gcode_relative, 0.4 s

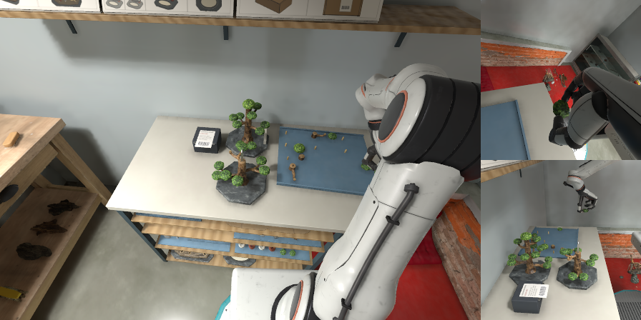R 469 -303 198, 2 -1 -100, -80 -60 -1, 22, tips 24 37 154, 24 97 156, 9 64 89, -14 61 79, -31 59 73. Base. Camera 19 158 786, 65 2 -76, 3 -100 0

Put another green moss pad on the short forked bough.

G91 G1 X-29.0 Y91.7 Z57.3 A0.1 B0.1 C-7.4 S6.3
